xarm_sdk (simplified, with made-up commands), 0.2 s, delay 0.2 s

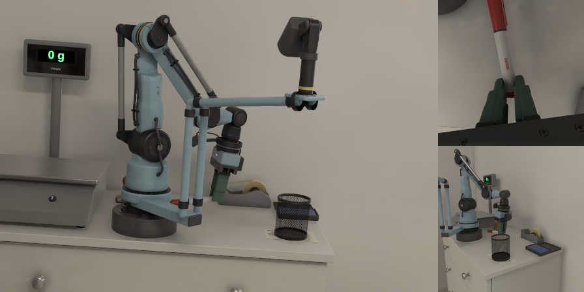R 218 -29 59, -13 8 -99, 52 85 0, 15. Camera -1099 -1246 519, 72 67 -18, 69 -72 8
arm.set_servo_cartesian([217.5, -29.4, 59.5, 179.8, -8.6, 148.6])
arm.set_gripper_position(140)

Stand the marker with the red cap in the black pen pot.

arm.set_servo_cartesian([228.6, -55.1, 139.5, 179.8, 6.3, 148.6])
arm.set_gripper_position(0)
